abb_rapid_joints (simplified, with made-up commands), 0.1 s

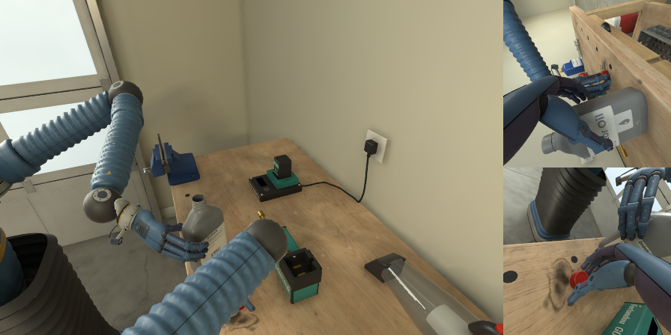R joints 125 53 -119 94 135 -82 -93, 714 -346 23, 7 -10 -99, -55 83 -12, 59, tips 15 4 143, 23 78 142, 6 78 142, -11 79 137. L joints 120 14 -102 121 32 -66 32, 646 -201 109, 84 11 -53, -17 98 -6, 96, tips 15 15 141, 23 -97 142, 6 -97 142, -10 -98 137. Torso joints 227. Camera 640 -741 636, 26 81 -53, 94 -34 -5
T_ROB_R: MoveAbsJ [125.4,53.0,-119.2,93.8,135.3,-81.6,-92.7], v10, fine, tool0;
T_ROB_R: g_MoveTo 58.8;
T_ROB_R: Set_thumb [14.7,4.4,143.4];
T_ROB_R: Set_index [23.0,78.4,142.3];
T_ROB_R: Set_middle [5.6,78.2,142.5];
T_ROB_R: Set_ring [-10.8,79.0,137.4];
T_ROB_L: MoveAbsJ [119.9,14.0,-102.0,121.3,32.2,-66.0,31.8], v10, fine, tool0;
T_ROB_L: g_MoveTo 96.3;
T_ROB_L: Set_thumb [15.1,14.7,141.5];
T_ROB_L: Set_index [22.8,-96.5,142.3];
T_ROB_L: Set_middle [6.2,-96.7,142.4];
T_ROB_L: Set_ring [-10.4,-97.8,137.5];
Set_torso [227.3];

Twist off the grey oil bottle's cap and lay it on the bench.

T_ROB_R: MoveAbsJ [125.5,53.0,-119.1,93.8,135.4,-81.8,-92.6], v10, fine, tool0;
T_ROB_R: g_MoveTo 58.6;
T_ROB_R: Set_thumb [14.6,4.3,143.2];
T_ROB_R: Set_index [23.0,78.3,142.3];
T_ROB_R: Set_middle [5.6,78.1,142.5];
T_ROB_R: Set_ring [-10.7,79.1,137.4];
T_ROB_L: g_MoveTo 95.8;
T_ROB_L: Set_thumb [15.1,14.6,141.1];
T_ROB_L: Set_index [22.8,-96.7,142.3];
T_ROB_L: Set_middle [6.1,-96.6,142.5];
T_ROB_L: Set_ring [-10.4,-98.0,137.5];
